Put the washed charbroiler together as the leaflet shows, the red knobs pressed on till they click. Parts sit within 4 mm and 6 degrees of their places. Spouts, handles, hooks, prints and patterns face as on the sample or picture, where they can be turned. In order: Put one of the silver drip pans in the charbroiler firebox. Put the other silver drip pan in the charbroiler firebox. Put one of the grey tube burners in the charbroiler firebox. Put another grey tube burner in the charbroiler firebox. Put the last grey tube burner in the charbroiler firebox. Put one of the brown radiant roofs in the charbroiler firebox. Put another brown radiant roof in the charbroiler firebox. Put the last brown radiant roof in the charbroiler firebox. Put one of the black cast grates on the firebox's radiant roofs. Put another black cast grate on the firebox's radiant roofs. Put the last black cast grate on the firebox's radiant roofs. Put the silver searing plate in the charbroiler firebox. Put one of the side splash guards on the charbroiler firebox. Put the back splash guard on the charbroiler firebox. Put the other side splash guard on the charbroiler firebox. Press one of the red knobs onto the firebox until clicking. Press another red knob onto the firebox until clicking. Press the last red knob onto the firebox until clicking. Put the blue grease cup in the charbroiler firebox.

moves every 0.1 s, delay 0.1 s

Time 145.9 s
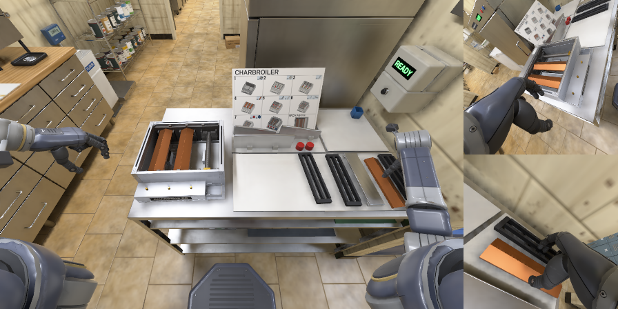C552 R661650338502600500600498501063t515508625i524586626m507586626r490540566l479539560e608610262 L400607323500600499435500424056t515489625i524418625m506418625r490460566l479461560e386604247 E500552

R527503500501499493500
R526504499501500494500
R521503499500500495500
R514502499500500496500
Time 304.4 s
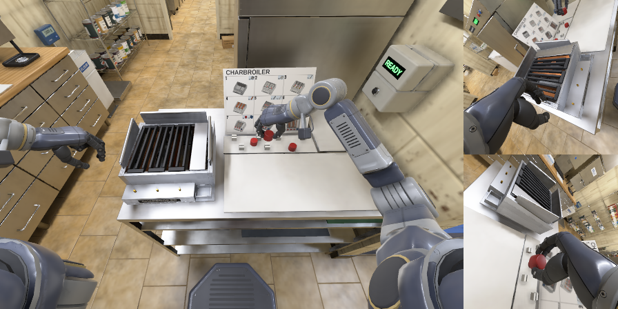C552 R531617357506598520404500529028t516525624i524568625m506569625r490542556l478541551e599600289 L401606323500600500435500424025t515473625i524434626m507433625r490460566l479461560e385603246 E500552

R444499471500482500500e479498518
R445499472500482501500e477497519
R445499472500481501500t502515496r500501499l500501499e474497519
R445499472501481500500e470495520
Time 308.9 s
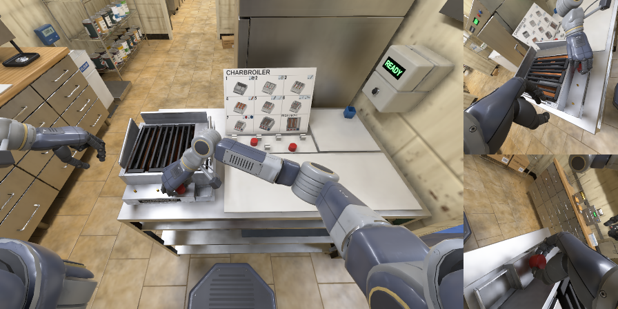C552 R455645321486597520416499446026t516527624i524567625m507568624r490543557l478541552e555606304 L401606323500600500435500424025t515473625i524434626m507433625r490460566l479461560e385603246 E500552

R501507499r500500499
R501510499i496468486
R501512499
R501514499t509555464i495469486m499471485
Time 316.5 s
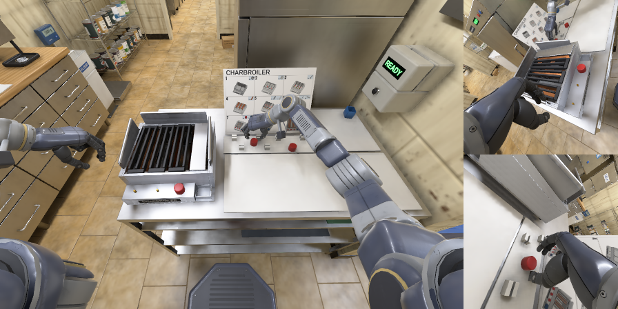C552 R528652389503598521401500517046t515516624i524577625m506577625r490540566l479539560e576599304 L401607323500600500435500424025t515473625i524434626m507433625r490460566l479461560e385603246 E500552

R501515499
R500511498
R500505498
hold
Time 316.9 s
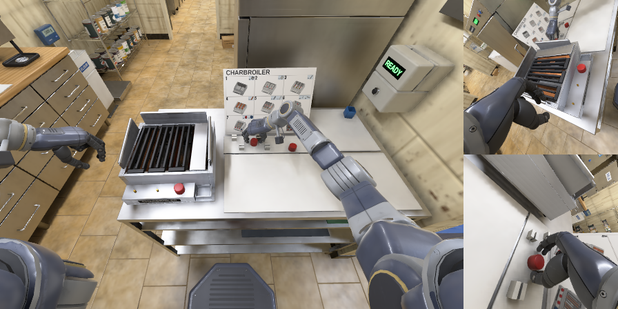C552 R527658389503598521401500517046t515516624i524577625m506577625r490540566l479539560e573601304 L401607323500600500435500424025t515473625i524434626m507433625r490460566l479461560e385603245 E500552

hold
Rt500505500i500496500m500496500
Ri500495500m500495500
Rt500505500i500495500m500495500
Rt500504500i500495500m500495500
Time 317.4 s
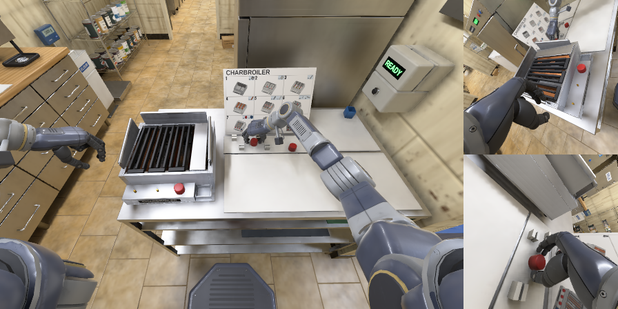C552 R527659389503598521401500517039t515520624i524574625m506574625r490540566l479539560e573601304 L401607323500600500435500424025t515473625i524434626m507433625r490460566l479461560e385603245 E500552

Rt500504500i500495500m500495500
Rt500504500i500495500m500495500
Rt500499500i500495500m500495500
Rt501504499i499498499m500498499
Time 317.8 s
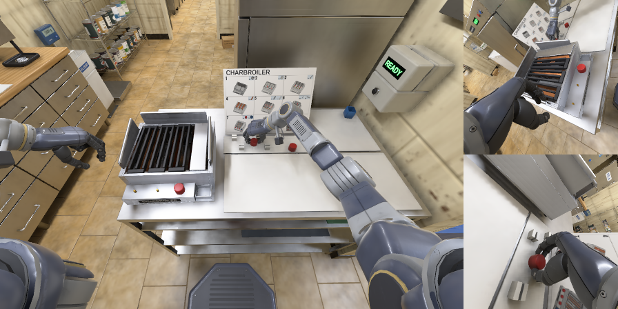C552 R527659389503598521401500517031t515523625i524569626m506569626r490540566l479539560e573601304 L401607323500600500435500424025t515473625i524434626m507433625r490460566l479461560e385603245 E500552

Rt501511498i499497499m500497498r500500498l500500498
Rt502518496i499495499m500495498r500500497l501500497
Ri499493498m500494498r500500497
Rt501516496i499491498m500492497r500500497l501501497
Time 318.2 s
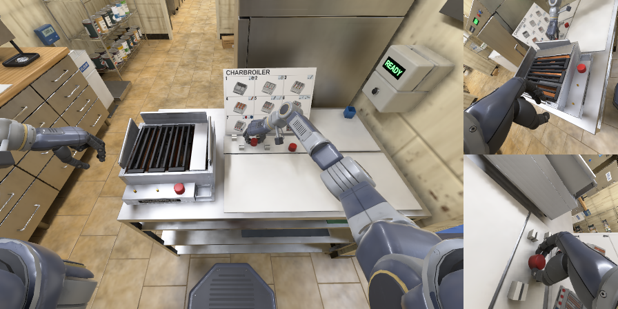C552 R527659389503598521401500517029t515524624i524568625m506568625r490540564l479539558e573601304 L401607323500600500435500424025t515473625i524434626m507433625r490460566l479461560e385603245 E500552

Rr500500497
Rr500500497l500500498
Rr500500497l500500498
R501499499
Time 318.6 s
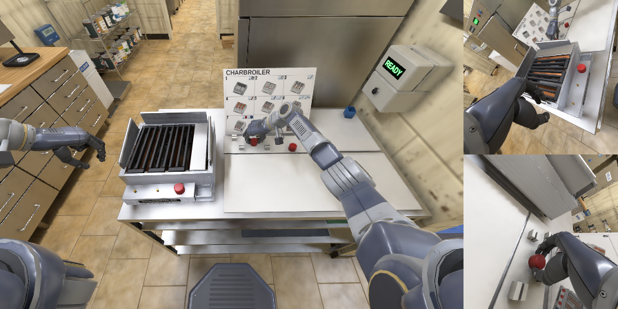C552 R527659389503598521401500517028t515525624i524568625m507568625r490540560l479540555e573601304 L401607323500600500435500424025t515473625i524434626m507433625r490460566l479461560e385603245 E500552

R501496499r500501497l500501498
R501490499
R500477498
R497463495500499500500r499501499l500501499
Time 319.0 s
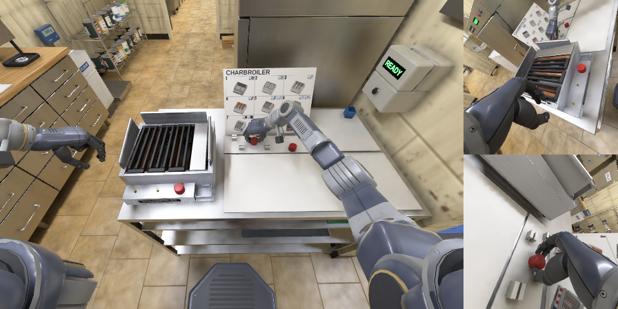C552 R527656389503598521401499517028t515525624i524568625m507568625r490541557l479541552e574601304 L401607323500600500435500424025t515473625i524434626m507433625r490460566l479461560e385603245 E500552

R489450487500496500500e513487503
R480441479500494500500e513485504
R468438469500491500500r500501499l500500499e507485505
R459442461500489500500e500486507
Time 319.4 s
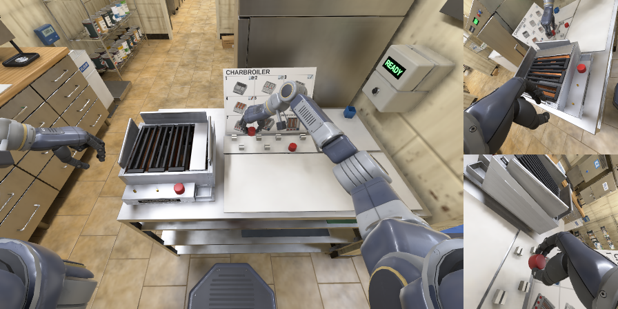C552 R520633383502598522401500510028t515525624i524568625m507568625r490542557l478542552e579596304 L401606323500600500435500424025t515473625i524434626m507433625r490460566l479461560e385603245 E500552

R455454458500488500500e495488507
R454467457500487500500
R454481457499487500500
R455492457499487501500
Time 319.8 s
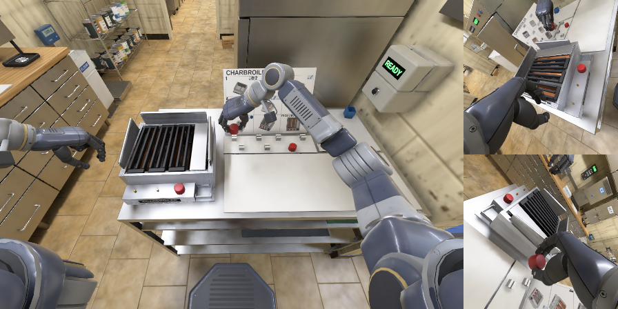C552 R500615365498597522400500491028t515525624i524568625m507568625r490542556l478541551e578591307 L401607323500600500435500424025t515473625i524434626m507433625r490460566l479461560e385603246 E500552

R455498456500487501500
R454500456500487501500e479501505
R454500457500487500500e476497507
R455500457500487500500
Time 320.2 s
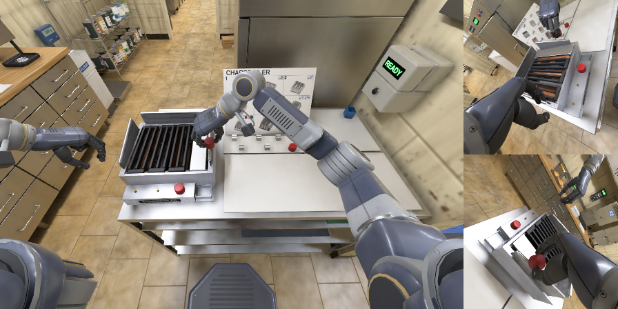C552 R480614346494598521404500472028t515525624i524568625m507568625r490542556l478541551e570593309 L401607323500600500435500424025t515473625i524434626m507433625r490460566l479461560e385603246 E500552

R455501457500487501500
R456504459500487501500
R462513464500489500500
R471520471500492500500
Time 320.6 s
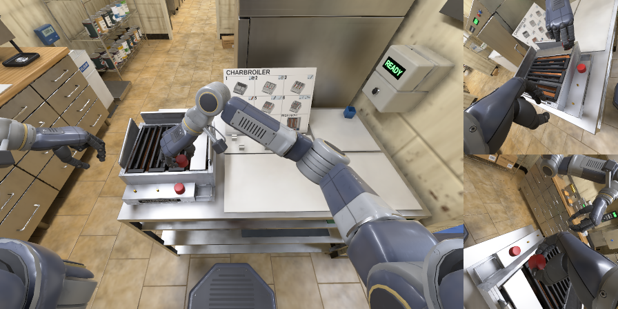C552 R460616328490597520411500454028t515525624i524568625m507568625r490542556l478541551e557592311 L401607323500600500435500424025t515473625i524434626m507433625r490460566l479461560e385603246 E500552

R482518481500495501500e488506497
R492511491500497501500
R499505496
R501501498
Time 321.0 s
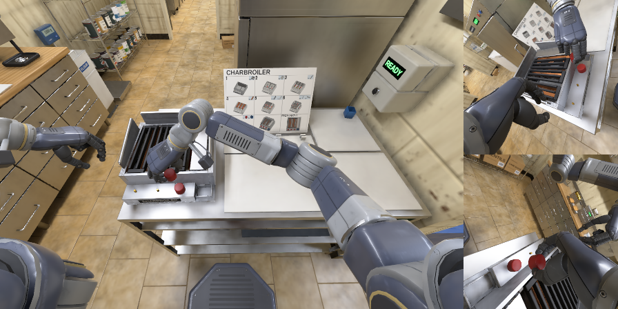C552 R452623321488598519415500448028t515525624i524568625m507568625r490542556l478541551e550594310 L401607323500600500435500424025t515473625i524434626m507433625r490460566l479461560e385603246 E500552

hold
hold
B500501500
B500507500
B499519501
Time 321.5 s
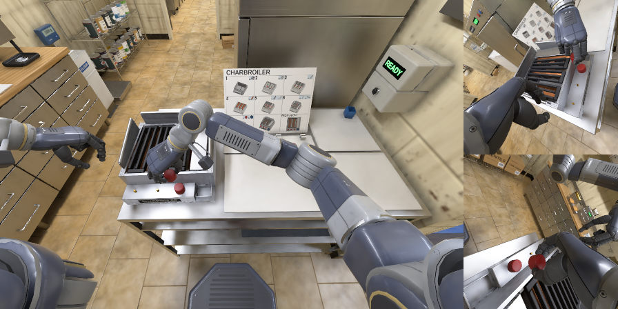C552 R452623321488598519415500448028t515525624i524568625m507568625r490542556l478541551e550595310 L401606323500600500435500424025t515473625i524434626m507433625r490460566l479461560e385603246 E500552

B499532502
B499542502
B498547502
B498549502
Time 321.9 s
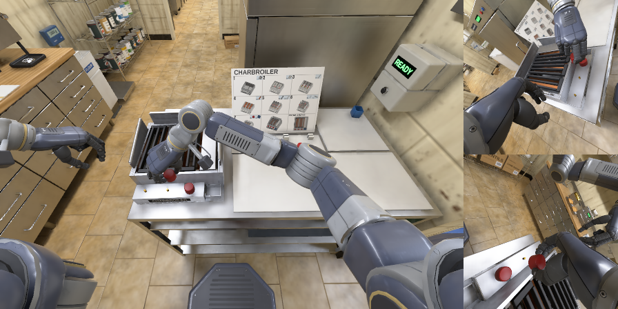C552 R451623321488597519415499448028t515525624i524568625m507568625r490542556l478541551e548595310 L401606323500600500435500424025t515473625i524434626m507433625r490460566l479461560e383603246 E500552

B498546502
B499538502
B499527501
B499514500
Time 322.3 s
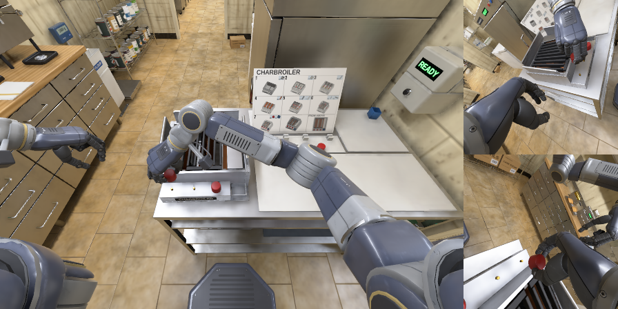C552 R453623321489598519415500448028t515525624i524568625m507568625r490542556l478541551e552595310 L402607323501600500435500424025t515473625i524434626m507433625r490460566l479461560e387603246 E500552

hold
hold
hold
hold
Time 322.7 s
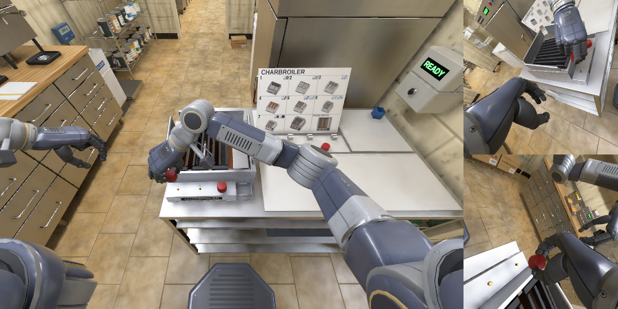C552 R453623321488597519415500448028t515525624i524568625m507568625r490542556l478541551e551595310 L402606323500600500435500424025t515473625i524434626m507433625r490460566l479461560e386603246 E500552

hold
hold
hold
hold
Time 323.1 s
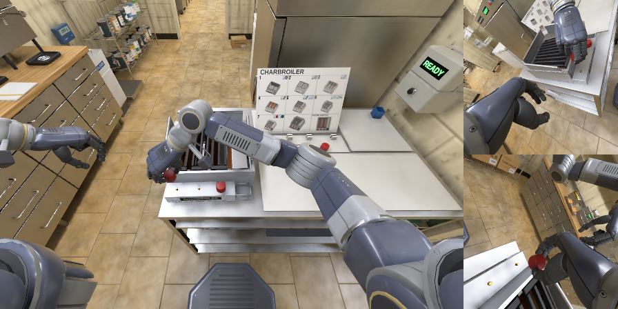C552 R452623321488598519415500448028t515525624i524568625m507568625r490542556l478541551e550595310 L401607323500600500435500424025t515473625i524434626m507433625r490460566l479461560e386603246 E500552

hold
hold
R500502499
R500507499
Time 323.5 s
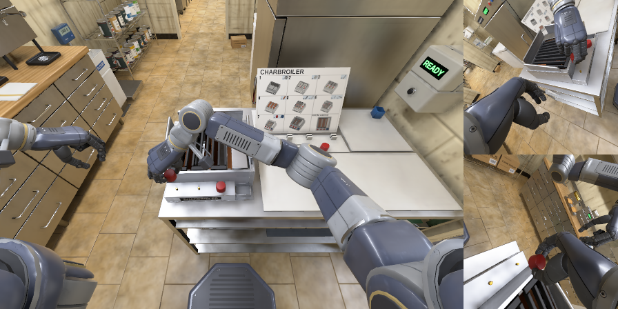C552 R452623321488597519415500448028t515525624i524568625m507568625r490542556l478541551e550595310 L401606323500600500435500424025t515473625i524434626m507433625r490460566l479461560e385603246 E500552

R501517499
R501525499
R501529499501500500500
R501529499
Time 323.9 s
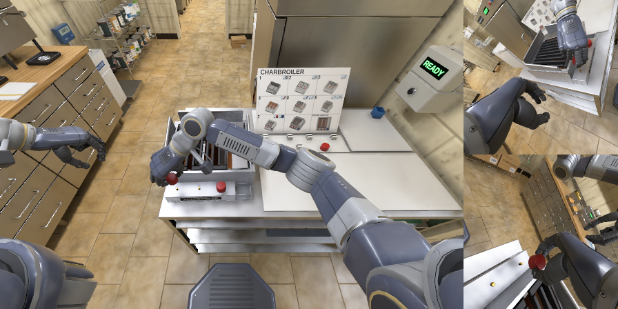C552 R452630321488598519415500448028t515525624i524568625m507568625r490542556l478541551e551598308 L401607323500600500435500424025t515473625i524434626m507433625r490460566l479461560e385603246 E500552

R501520499m499493498r500501500
R501510499
R501503499
hold
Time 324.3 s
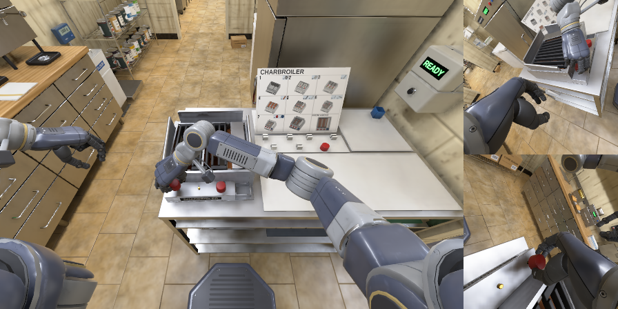C552 R452639321488597519415500447028t515525624i524568625m506568625r490543556l478541551e551603306 L401607323500600500435500424025t515473625i524434626m507433625r490460566l479461560e385603246 E500552

hold
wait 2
R501500499
R500503499
R500505498
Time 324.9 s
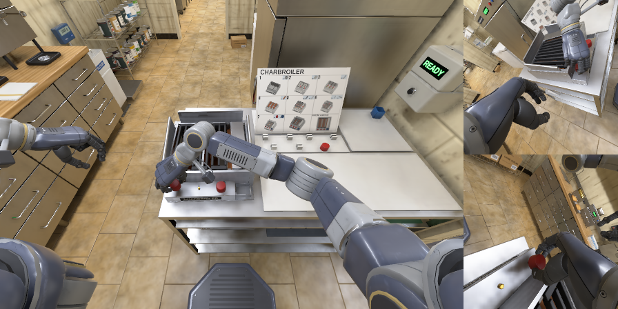C552 R452640321488597519415500447028t515525624i524568625m506568625r490543556l478541551e551603306 L401607323500600500435500424025t515473625i524434626m507433625r490460566l479461560e385603246 E500552

R500505498501500500500
R500505499
R501505499
R501504499e500498501
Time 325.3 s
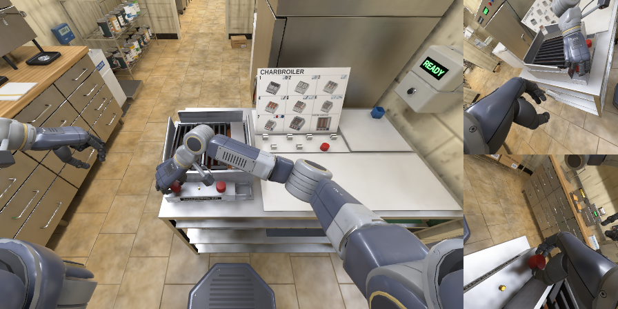C552 R452642321488597520415501447028t515525624i524568625m506568625r490543556l478541551e550604305 L401607323500600500435500424025t515473625i524434626m507433625r490460566l479461560e385603246 E500552

R501505499500500500500
R501504499
R501502499
hold
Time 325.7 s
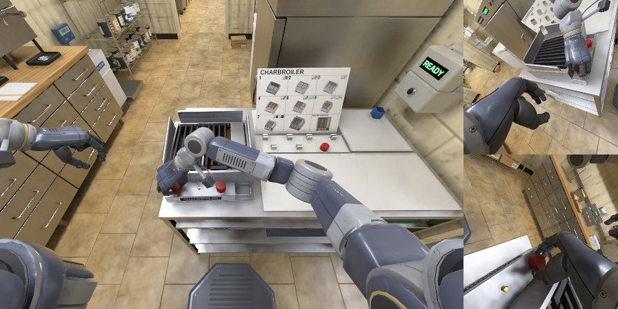C552 R452645321489597520415501447028t515525624i524568625m506568625r490543556l478541551e551604305 L401607323500600500435500424025t515473625i524434626m507433625r490460566l479461560e385603246 E500552

hold
Rt502525492i498487496m500489496r500500501l501500501
Rt505543480i497477491m500479491
R501500499t508556465i495468485m499471485
R501502499
R501505499t509556464i494469486m498470484r500500499
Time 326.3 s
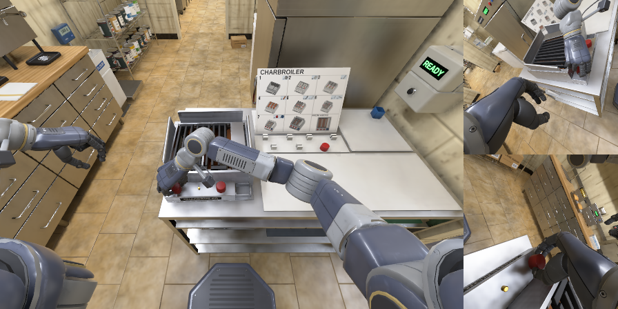C552 R452645321489597520415501447025t514526624i526566625m507567625r490543557l479541552e551604305 L401607323500600500435500424025t515473625i524434626m507433625r490460566l479461560e385603246 E500552

R501507499l500500499
R501509499
R500511500
R500514500
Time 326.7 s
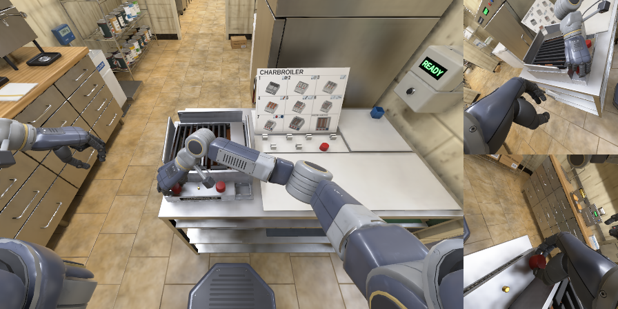C552 R451645322488597520415500447025t512526624i524566625m505567625r490543556l478541551e550605305 L401607323500600500435500424025t515473625i524434626m507433625r490460566l479461560e385603246 E500552

R500516500
R500517501
R500519501
R500522501
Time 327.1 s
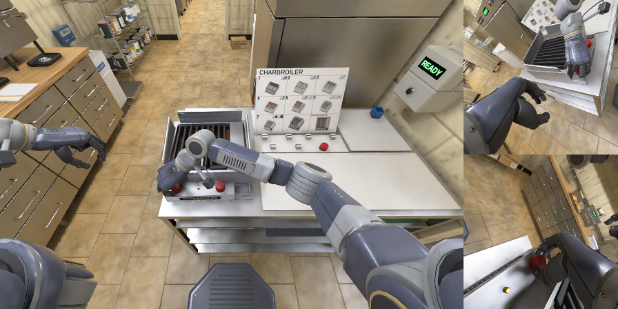C552 R451646322487597520415499448025t512525624i524565625m505566624r490543556l478541551e550605305 L401607324500600500435500424025t515473625i524434626m507433625r490460566l479461560e384603247 E500552

R501524501
R499501501500500499500
R500500502499500498500
hold
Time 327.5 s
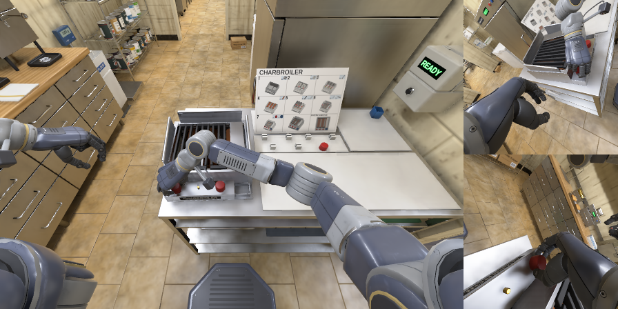C552 R451645322487597521415500448025t512525623i523564624m505565624r490543556l478541551e550606305 L401607324500600500435500424025t515473625i524434626m507433625r490460566l479461560e385603247 E500552

R500502501
R500502501501500500500 L501499498
hold
R500502501500500499500
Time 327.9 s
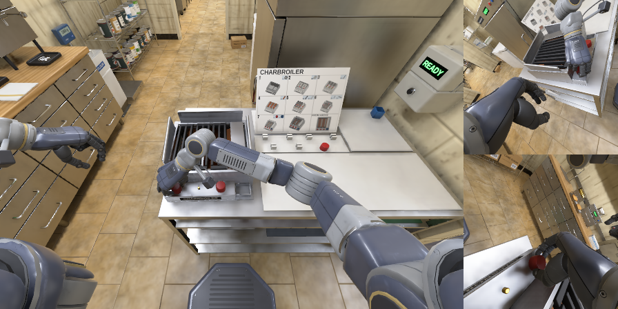C552 R451645321487597520415500447025t512524623i524564624m505565624r490543556l478541551e550605305 L401606323500600500435500424025t515473625i524434626m507433625r490460566l479461560e385603246 E500552

R501499501
R501498501501500499500
hold
R501498501
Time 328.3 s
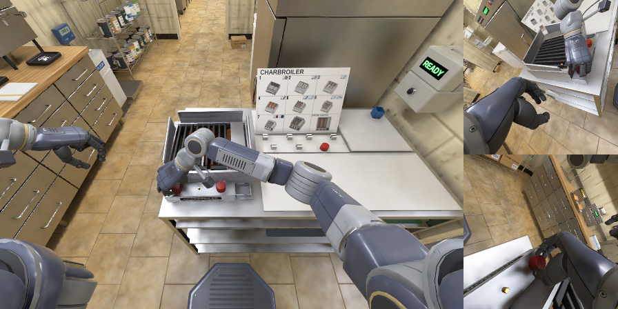C552 R452645321489597519415501447025t513524624i524564625m505565624r490543556l478541551e550605304 L401607323500600500435500424025t515473625i524434626m507433625r490460566l479461560e385603246 E500552

hold
hold
R501499499500500500500
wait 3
Rt508551474i497477490m500477488
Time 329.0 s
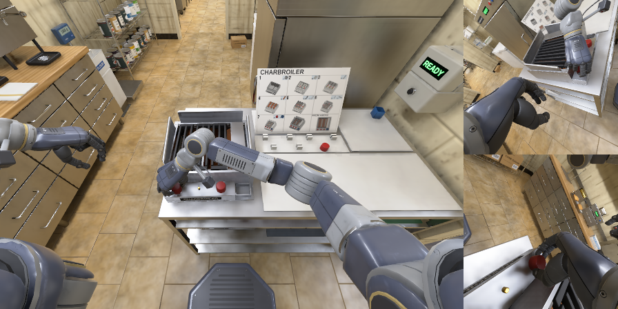C552 R452645321489597519415500447025t513524624i524564625m505565624r490543556l478541551e550605304 L401607323500600500435500424025t515473625i524434626m507433625r490460566l479461560e385603246 E500552

R501499500t502521494i499491497m500491496
R501498500t500499500i499501500m499500500
Rt499498500i499502500m499501500
R501498500t499497500i499502500m500502500
Rt500497499i499503500m500503500
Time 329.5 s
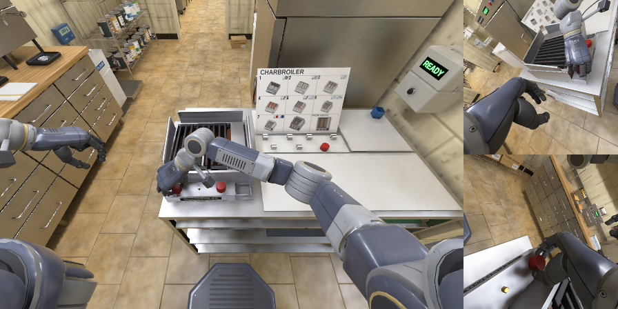C552 R452645321489597519415501447030t513522624i524566625m505567625r490543556l478541551e550605304 L401607323500600500435500424025t515473625i524434626m507433625r490460566l479461560e385603246 E500552

Rt501493500i499509500m500509500r500499504l501498502
Rt502496500i500510500m501507500l500498505
Rt502499500i500505500r500497504l500499504
Rt501501500r500499505l500500503
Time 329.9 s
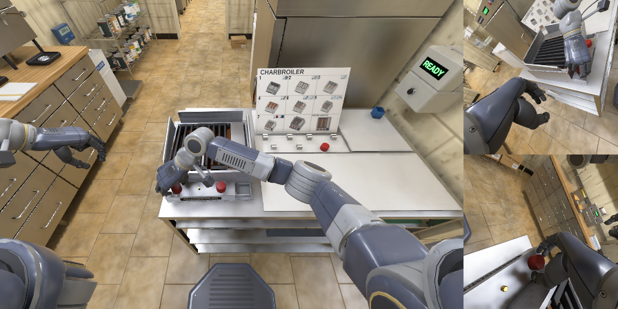C552 R452645321489597520415501447043t514516624i524575625m505574625r490542559l479540553e550605304 L401607323500600500435500424025t515473625i524434626m507433625r490460566l479461560e385603246 E500552

Rr500499505
Rt500501501r500501503l500500502
Rr500500502
Rl500500502
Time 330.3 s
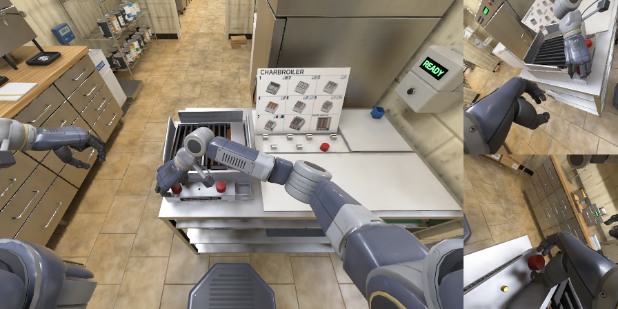C552 R452645321489597520415501447043t515517624i524576625m506575625r490541565l478540557e550605304 L401607323500600500435500424025t515473625i524434626m507433625r490460566l479461560e385603246 E500552

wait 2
R501496499t500498500i500501501m500502501l501500501
R502490499
R503477499500501500500i500501500m500502500
R506464501500502500500
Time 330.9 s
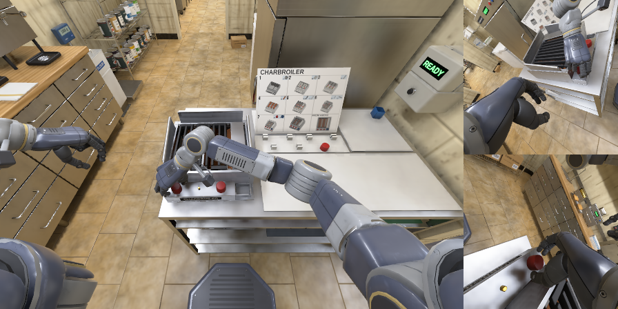C552 R452643321489597520415501447045t514517625i524577626m506577626r490540566l479540559e550604305 L401607323500600500435500424025t515473625i524434626m507433625r490460566l479461560e385603246 E500552

R515452505500505500500
R527447509500508500500e520480511
R542453514500513500500
R553465518500517500500
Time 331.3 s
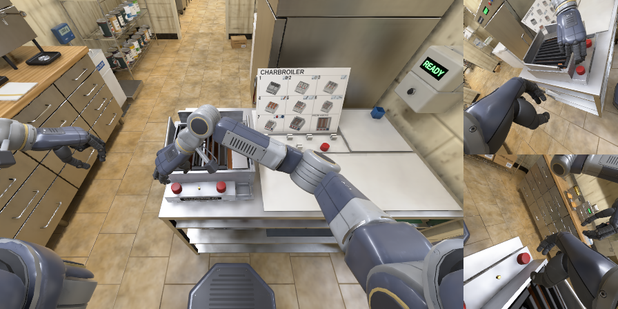C552 R458624324490597521411501454046t514516625i524577625m506578625r490540566l479540559e555597309 L401607323500600500435500424025t515473625i524434626m507433625r490460566l479461560e386603246 E500552

R557480520500518500500
R558491521499518500500e543504488
R559497521499519500500
R558499521500519500500
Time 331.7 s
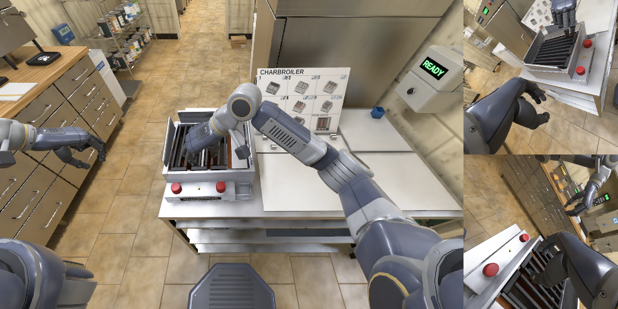C552 R482613333495597522402500479046t514516625i524577625m506578625r490540566l479540559e574597306 L401607323500600500435500424025t515473625i524434626m507433625r490460566l479461560e385603246 E500552

R558500521500519499500
R559500521499519499500
R559500521500519500500e529504478
R559500521500519500500e527502478
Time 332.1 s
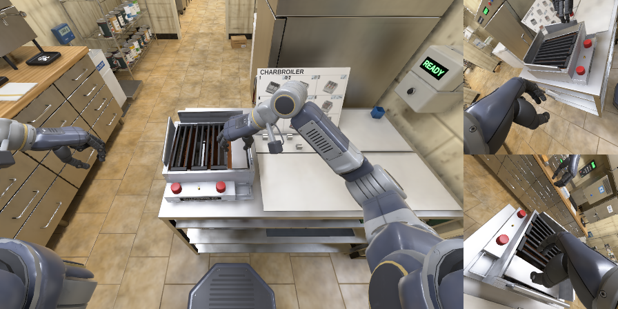C552 R508613343502598522400500508046t514516625i524577625m506578625r490540566l479540559e589601296 L401607323500600500435500424025t515473625i524434626m507433625r490460566l479461560e385603246 E500552

R559499521500519500500
R558499522500519500500
R558500522500519499500
R558500521500519499500e515497486
